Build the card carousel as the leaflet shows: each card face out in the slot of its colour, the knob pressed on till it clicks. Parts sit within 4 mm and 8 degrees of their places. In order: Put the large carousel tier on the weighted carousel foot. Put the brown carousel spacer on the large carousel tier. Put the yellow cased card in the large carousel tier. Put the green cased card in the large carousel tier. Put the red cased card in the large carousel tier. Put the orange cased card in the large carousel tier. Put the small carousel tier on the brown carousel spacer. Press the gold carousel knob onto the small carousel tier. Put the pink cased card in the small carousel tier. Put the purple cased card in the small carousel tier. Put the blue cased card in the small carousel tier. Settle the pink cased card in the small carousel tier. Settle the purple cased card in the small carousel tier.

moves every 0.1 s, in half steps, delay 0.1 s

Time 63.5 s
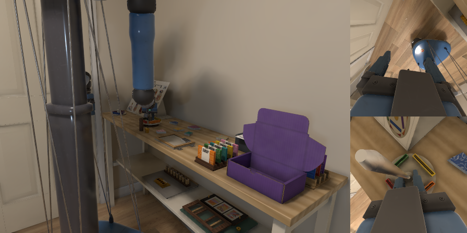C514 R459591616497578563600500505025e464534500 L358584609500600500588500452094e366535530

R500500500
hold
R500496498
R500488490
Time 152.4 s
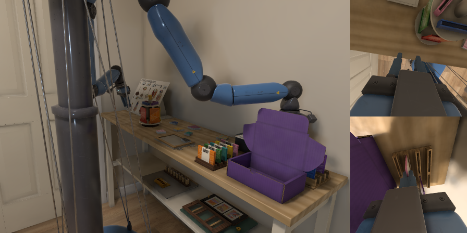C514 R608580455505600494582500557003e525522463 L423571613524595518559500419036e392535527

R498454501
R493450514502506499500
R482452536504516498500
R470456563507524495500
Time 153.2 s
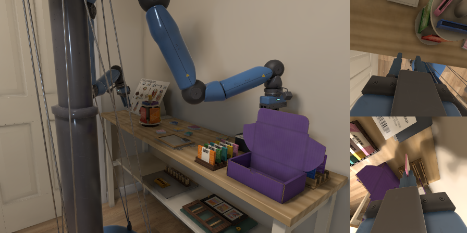C514 R597561476510599499594491534003e517526468 L423571613524595518559500419036e392535527

R448472604513530495500
R448474604514528496500
R446476605514528498500
R446480605513528499500
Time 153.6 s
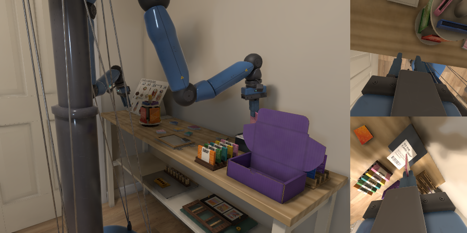C514 R586555499515599506598485511003e508529474 L423571613524595518559500419036e392535527

R445480606513528499500
R444480604513528499500
R444480604513526499500
R441482603512526502500
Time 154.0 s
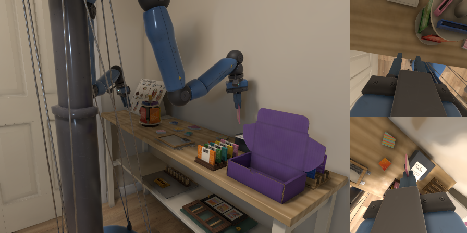C514 R573550522518598511598483488003e503530479 L423571613524595518559500419036e392535527

R440484601512526502500
R440484601510526502500
R439484602510526504500
R434484601510526504500
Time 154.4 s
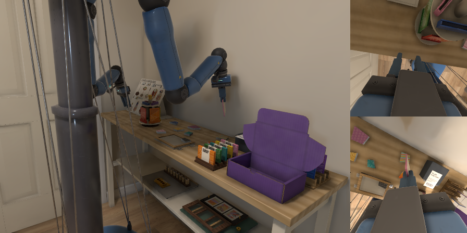C514 R560547545519597515593486467003e500530486 L423571613524595518559500419036e392535527

R433486598509526505500
R434486595509526505500
R431486594507526506500
R428488593508526508500
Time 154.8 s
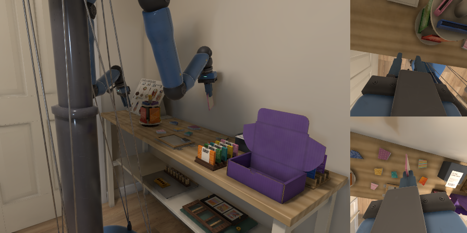C514 R545544567520597517585492448003e498527496 L423571613524595518559500419036e392535527

R426488592508526508500
R422490589506526508500
R422490587505526511500
R418490584503528512500
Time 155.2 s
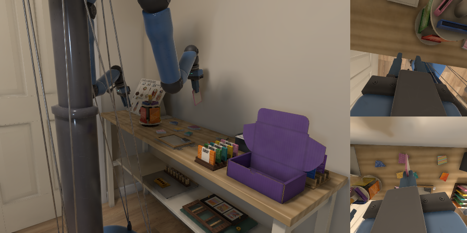C514 R528542587517597517573499432003e495522508 L423571613524595518559500419036e392535527

R415490581500528511500
R411492578500528511500
R410494575501528513500
R406496570499530513500
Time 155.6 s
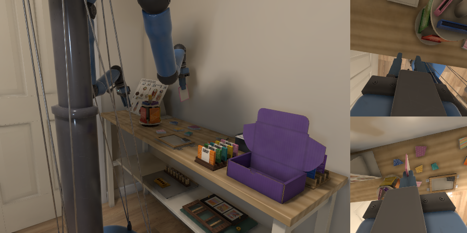C514 R509540605512598514556504417003e490514522 L423571613524595518559500419036e392535527

R401496563495530515500
R396496557494530516500
R393498549494530516500
R390502538491530515500
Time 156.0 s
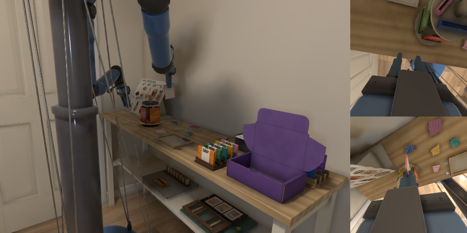C514 R486539619504600507535505406003e482501535 L423571613524595518559500419036e392535527

R389506525489530515500
R401506511490526513500
R422508500493520509500
R450510495497512508500
